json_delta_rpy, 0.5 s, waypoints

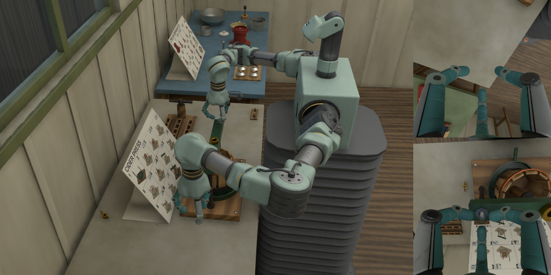R 403 -141 991, 0 0 -100, 53 85 0, 29, tips 0 -25 132, 18 11 132, -19 10 132. L 399 429 1045, 0 0 -100, -57 -82 0, 53, tips 0 35 147, 30 -18 146, -30 -17 147. Base. Camera 222 1232 1926, 13 -79 -60, -99 -15 -2

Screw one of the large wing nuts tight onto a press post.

{"right": {"position": {"x": -0.1, "y": 1.3, "z": 44.3}, "rotation": {"roll": -0.1, "pitch": 0.1, "yaw": 0.0}, "grip": 0.25, "thumb": {"thumb_x": 0.0, "thumb_y": -1.4, "thumb_z": 0.0}, "index": {"index_x": 3.2, "index_y": 1.9, "index_z": 1.0}, "middle": {"middle_x": -4.0, "middle_y": 3.0, "middle_z": 1.0}}, "left": {"position": {"x": 0.0, "y": 0.4, "z": -0.2}, "thumb": {"thumb_x": 0.0, "thumb_y": 0.4, "thumb_z": -0.1}, "index": {"index_x": 0.1, "index_y": 0.1, "index_z": -0.1}, "middle": {"middle_x": -0.1, "middle_y": 0.0, "middle_z": -0.1}}, "base": {"forward": -0.1, "left": 0.2, "turn_left": 0.0}}
